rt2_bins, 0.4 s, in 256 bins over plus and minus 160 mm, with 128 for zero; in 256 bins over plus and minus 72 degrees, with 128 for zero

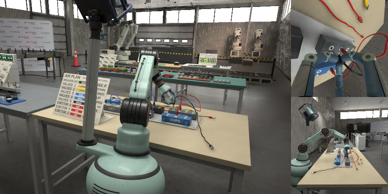R 572 8 98, 1 -66 -75, -1 -75 66, 11, tips 0 -12 132, 13 6 133, -13 6 133. Base. Camera -805 -393 510, 88 40 -25, 42 -91 3

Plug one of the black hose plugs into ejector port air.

0 128 134 121 128 126 128 255 128 128 128 128 128 128 128 128 128 128 128 128
